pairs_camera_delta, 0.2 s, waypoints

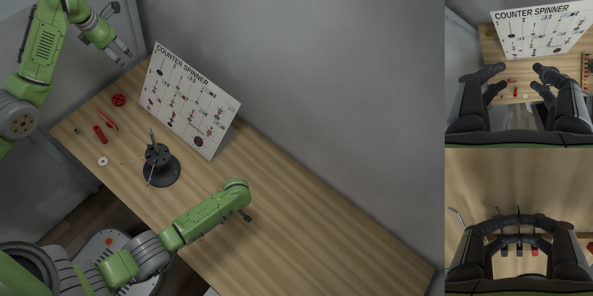R 12 236 1104, -12 39 91, -65 67 -37, 0, tips 18 -7 131, 18 7 131, -18 8 131, -18 -7 131. L -315 -293 887, 17 20 96, 67 69 -26, 44, tips 18 30 147, 18 -30 146, -18 -30 146, -18 30 146. Base. Camera 1938, 8 -42 -90

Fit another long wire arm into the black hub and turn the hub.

R: position x=-1 y=-2 z=-4 rotation rx=+0.0 ry=+0.2 rz=+0.0 grip=+1 thumb thumb_x=+0 thumb_y=+7 thumb_z=-5 index index_x=+0 index_y=-13 index_z=-7 middle middle_x=+0 middle_y=-12 middle_z=-6 ring ring_x=+0 ring_y=+12 ring_z=-7 | L: position x=+0 y=+0 z=+0 grip=+1 thumb thumb_x=+0 thumb_y=+0 thumb_z=-1 index index_x=+0 index_y=+0 index_z=+0 middle middle_x=+0 middle_y=+0 middle_z=+0 ring ring_x=+0 ring_y=+0 ring_z=+0 | base forward=+0 left=+0 turn_left=+0.0
